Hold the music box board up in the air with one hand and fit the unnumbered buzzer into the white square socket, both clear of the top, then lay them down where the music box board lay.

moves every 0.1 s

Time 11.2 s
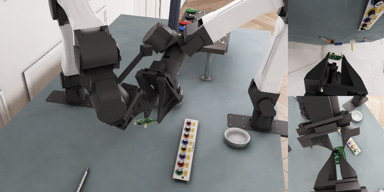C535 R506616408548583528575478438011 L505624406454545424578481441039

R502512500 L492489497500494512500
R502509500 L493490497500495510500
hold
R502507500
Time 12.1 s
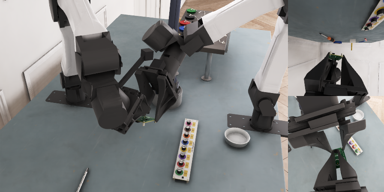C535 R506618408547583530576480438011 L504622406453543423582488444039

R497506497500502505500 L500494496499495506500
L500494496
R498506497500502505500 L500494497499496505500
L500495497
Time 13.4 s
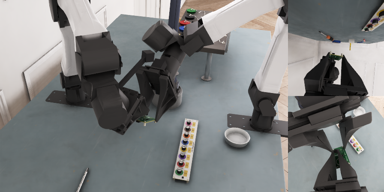C535 R505619407544585529575482437011 L504622406454541421584492447039

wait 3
R493512489494499506500 L491485501500501507500
R488521481490498509500 L483472503499503512500
R482531471485498513500 L477460504498503517500
R478539463482498517500 L473449504497502521500
R479540461482500518500 L476448502497499523500
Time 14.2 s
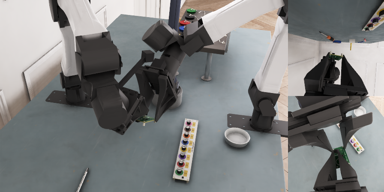C535 R504620407543586528576483437011 L503622406453541422583491445039

R480539461483502517500 L481449500498496524500
R481538461484503517500 L482450499498494525500
R481538461484504517500 L482450499499493526500
L482451499499493527500
R482537461484505518500 L482451498500492528500
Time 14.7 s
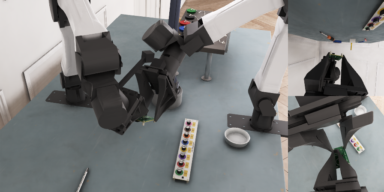C535 R504620407542586528576483437011 L503621406453541422583491445039

L482451498500491528500
R482537461485505517500 L482450499500492529500
R481537462484502517500 L479449500500495527500
R480537462482500516500 L475448502499498526500
R480537462482499516500 L475448503499499525500
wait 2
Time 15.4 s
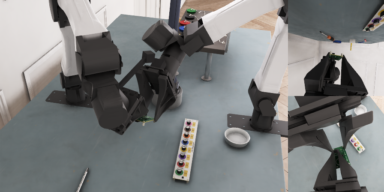C535 R504620407542586528575484436011 L503621406453541422584492446039

R481537462483502516500 L479450500500495527500
R481537461484504517500 L482451498500492528500
R482537461485505517500 L483451498500491529500
R482537461485506517500 L483451498500490529500
L483451498500490530500
R483537460485507517500 L484450497500489530500
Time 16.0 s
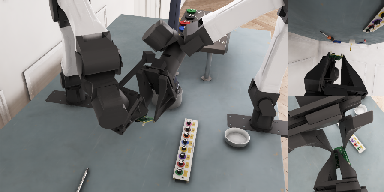C535 R504620407541587528575485435011 L503622406454541422585495447039

L484450497500489530500
L483450497500490529500
R482537461484503516500 L480448500500493528500
R481537461483501515500 L477447502499497527500
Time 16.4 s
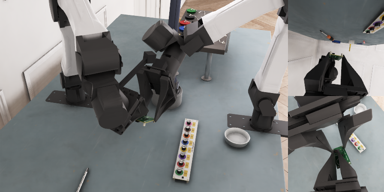C535 R504620407541587528574486434011 L503622406454541421586498449039

R481537461482500515500 L476447503499498526500
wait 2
R481537462481497515500 L476447503497501521500
R480537463480495514500 L475446503495504518500
R479537463480494514500 L475446503494505517500
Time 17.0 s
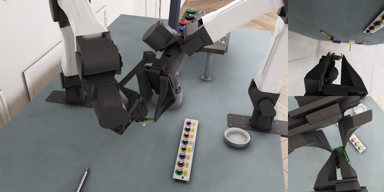C535 R504620407541587528575486435011 L503621406453541422585496447039

R479537463480494514500 L475446503494505517500
R480537463480495514500 L475447503495504518500
R481536464481495513500 L476448503496503519500
R481536464 L476448503496503519500
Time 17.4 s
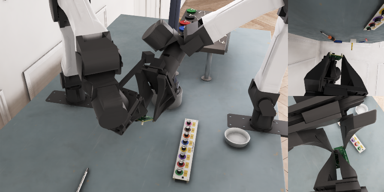C535 R503620407541587528577484438011 L503621406452541422582491444039

L476448503496503519500
R482536464482498514500 L480449501496499520500
R482536463483500514500 L483450499496496521500
R482536463484501514500 L484450499
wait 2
R483536463484503515500 L484450498498493524500
R484536462485505515500 L485451498500491527500
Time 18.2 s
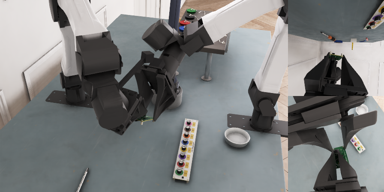C535 R503620407541587528577484438011 L503621406452541423582489443039

R484535462 L485451498500490528500
R484535462485505515500 L484450498500491528500
R483535464484502514500 L480450500500495526500
R483535464483499514500 L477449502499499524500
